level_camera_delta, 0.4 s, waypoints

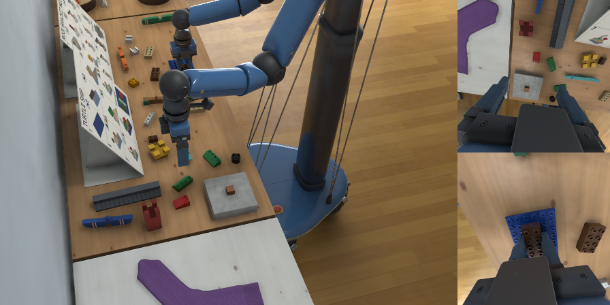R -154 1220 1606, 0 100 0, -96 0 -26, 30. L -118 996 952, 0 100 0, -26 0 96, 94. Base. Camera 1258, 1 73 69, 100 -2 0

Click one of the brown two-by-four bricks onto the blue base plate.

R500503500500500500470 L500500500 B500500500
